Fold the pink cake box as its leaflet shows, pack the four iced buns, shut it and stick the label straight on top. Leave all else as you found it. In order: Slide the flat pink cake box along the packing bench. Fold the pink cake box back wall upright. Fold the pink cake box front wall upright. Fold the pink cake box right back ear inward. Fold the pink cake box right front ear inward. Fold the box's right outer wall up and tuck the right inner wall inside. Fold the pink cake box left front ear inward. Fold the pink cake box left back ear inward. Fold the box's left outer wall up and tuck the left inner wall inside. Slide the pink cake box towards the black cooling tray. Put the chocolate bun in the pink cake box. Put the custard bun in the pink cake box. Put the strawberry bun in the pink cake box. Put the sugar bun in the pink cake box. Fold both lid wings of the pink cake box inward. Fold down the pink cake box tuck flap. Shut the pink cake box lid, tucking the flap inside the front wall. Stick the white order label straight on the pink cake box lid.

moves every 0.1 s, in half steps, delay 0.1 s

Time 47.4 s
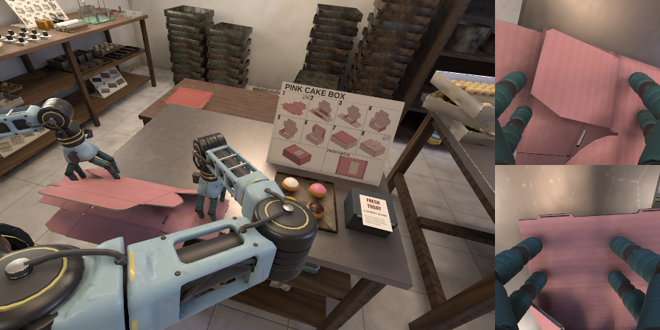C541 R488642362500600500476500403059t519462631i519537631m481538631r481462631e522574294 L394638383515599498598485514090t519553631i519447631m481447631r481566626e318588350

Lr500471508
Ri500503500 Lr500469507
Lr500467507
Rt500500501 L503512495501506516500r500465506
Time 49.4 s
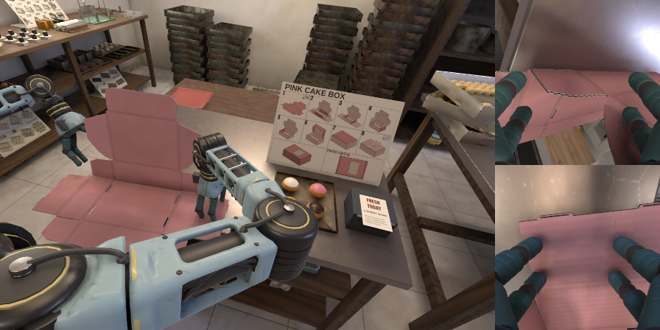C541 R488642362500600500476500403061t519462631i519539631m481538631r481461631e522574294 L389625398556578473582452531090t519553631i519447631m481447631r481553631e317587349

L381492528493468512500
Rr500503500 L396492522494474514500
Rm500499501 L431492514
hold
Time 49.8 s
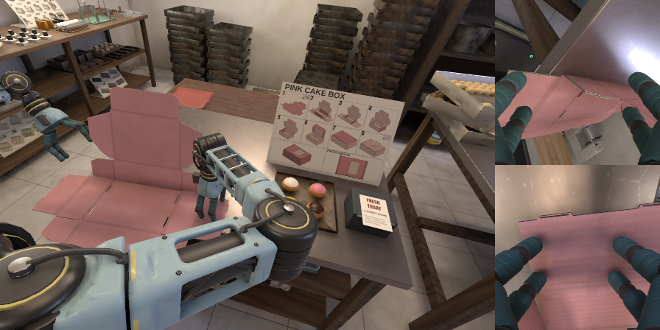C541 R488642362500600500476500403061t519462631i519539631m481538631r481461631e522574294 L372624402557580479577456546090t519553631i519447631m481447631r481553631e309585345

hold
Rt500499501i500498501
Ri500497501
R502500499500500500500
Rr500499500
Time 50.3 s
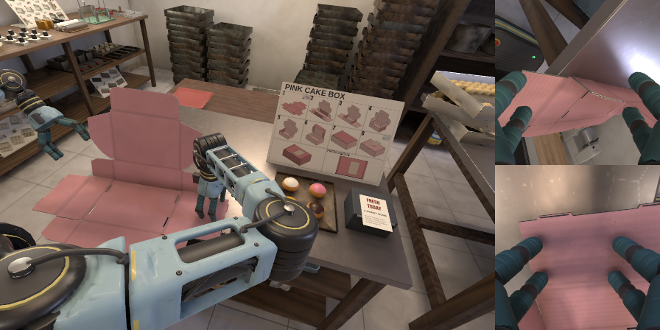C541 R488642362500600500476500403061t519462631i519539631m481538631r481463631e522574294 L370624403556580480577458548090t519553631i519447631m481447631r481553631e307584344

L502500499
Ri500498500
hold
R501498498t500499499m500500499
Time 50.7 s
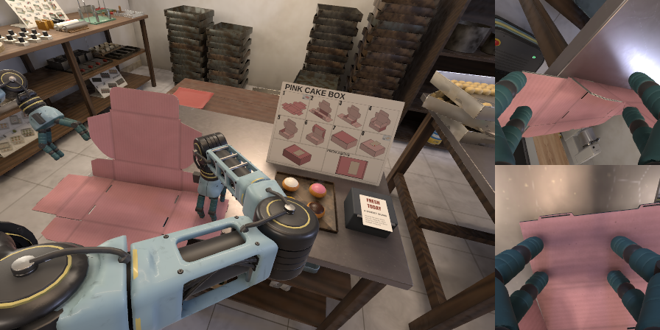C541 R488642362500600500476500403059t519462632i519537632m481537632r481463631e522573294 L370624403556580480577458548090t519553631i519447631m481447631r481553631e307584344

Ri500499499m500501499
hold
Ri500501499
Rt500501500i500502500
Rt500495500i500507500m500506500r500494500 L500498494501498502500
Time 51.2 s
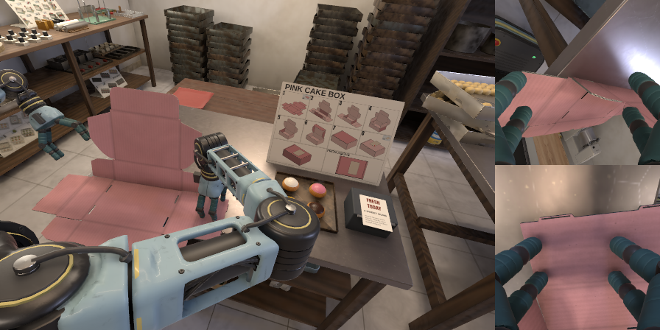C541 R488642362500600500476500403059t519461631i519537631m481538631r481463631e522573294 L370624403556580480577458548090t519553631i519447631m481447631r481553631e307584344

R499500498t500483500i500519500m500517500r500482500 L499496475501488510500
Rt500476500i500527500m500526500r500474500 L499492454499476519500
Rt500481501i500523500m500522500r500478500 L497490434499466525500
R499496496500498500500t500488499i500513499 L497488424498462528500
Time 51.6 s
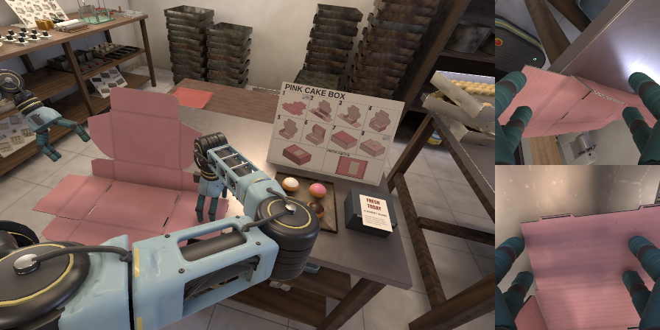C541 R488642362500600500476500403100t519441631i519558632m481557632r481443632e522573294 L370624400552584484576463553090t519553631i519447631m481447631r481553631e304583342

R500478492500490500500 L496486422498462528500
R498460486500484500500t500498500 L498488421498462530500
R489456482500494500500r500499500 L500488423498460530500
R477464478500512500500 L502490422498460530500
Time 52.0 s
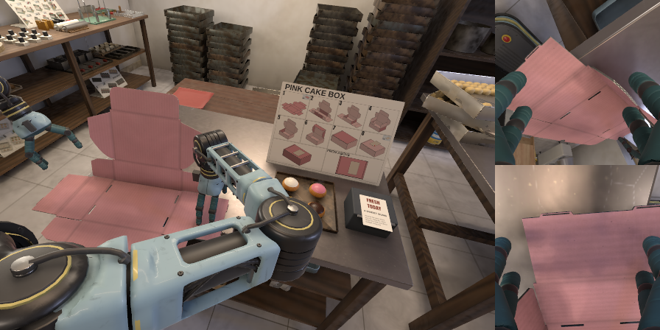C541 R488638361500600500481500402112t519434631i519566631m481566631r481434631e523572293 L369622388541591493568474568090t519553631i519447631m481447631r481553631e296578335

R466476477500532500500 L507492423498460530500
R458486477500544500500 L515496423498462530500
R452492479500548500500 L537506412502462529500
R449496482500550500500 L559514402506464527500
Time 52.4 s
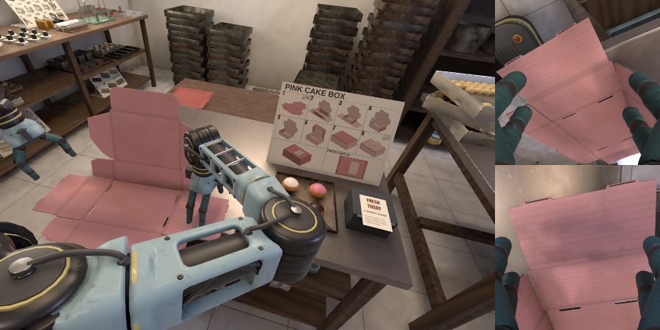C541 R483634358500600500466500406112t519434631i519566631m481566631r481434631e523571292 L370621377527596500556484582090t519553631i519447631m481447631r481553631e293575332

R450496487500552500500 L578522396511466524500
R450496494500552500500 L590528393513466523500
R450498500498552501500 L596530395513468523500
R450498506498550501500 L599532396513468523500e634570575
